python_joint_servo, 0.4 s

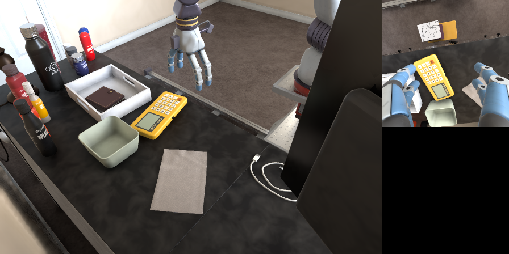R joints 31 18 107 0 55 -113, 738 -257 154, 0 0 -100, 14 99 0, 114, tips 18 -66 147, 18 65 147, -18 65 147, -18 -65 147. Torso joints 317. Camera 1242 219 590, -53 -50 -69, -67 74 -3
arm.servo_j([0.539, 0.315, 1.868, -0.006, 0.961, -1.971])
arm.gripper.move(0.114)
arm.move_thumb(0.018, -0.066, 0.147)
arm.move_index(0.018, 0.065, 0.147)
arm.move_middle(-0.018, 0.065, 0.147)
arm.move_ring(-0.018, -0.065, 0.147)
torso.move(0.317)

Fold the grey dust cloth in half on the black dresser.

arm.servo_j([0.396, 0.398, 1.756, -0.004, 0.985, -1.635])
arm.gripper.move(0.103)
arm.move_thumb(0.018, -0.061, 0.147)
arm.move_index(0.018, 0.058, 0.147)
arm.move_middle(-0.018, 0.058, 0.147)
arm.move_ring(-0.018, -0.058, 0.147)
